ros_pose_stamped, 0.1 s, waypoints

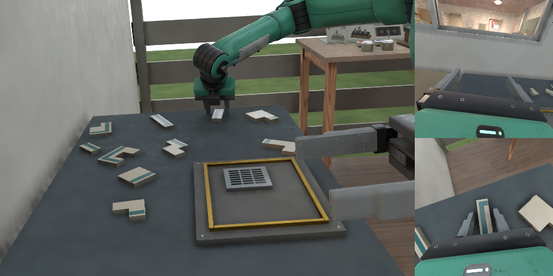R 562 -433 22, -5 -57 -82, -100 9 0, 45. L 460 474 256, 100 4 -7, 4 -100 -7, 110. Base. Camera 539 797 414, 4 -93 -36, -100 -3 -5
right_pose: {position: {x: 0.5622, y: -0.4334, z: 0.0224}, orientation: {x: 0.644, y: -0.704, z: 0.202, w: 0.221}}
right_gripper: {position: 0.0448}
left_pose: {position: {x: 0.4602, y: 0.4742, z: 0.2563}, orientation: {x: -0.732, y: 0.010, z: -0.680, w: 0.039}}
left_gripper: {position: 0.1100}
base: {forward: 0.0000, left: 0.0000, turn_left: 0.000}

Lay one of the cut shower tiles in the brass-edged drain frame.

right_pose: {position: {x: 0.5624, y: -0.4338, z: 0.0226}, orientation: {x: 0.644, y: -0.704, z: 0.202, w: 0.221}}
right_gripper: {position: 0.0168}
left_pose: {position: {x: 0.4601, y: 0.4742, z: 0.2560}, orientation: {x: -0.732, y: 0.010, z: -0.681, w: 0.039}}
base: {forward: 0.0000, left: 0.0002, turn_left: 0.001}
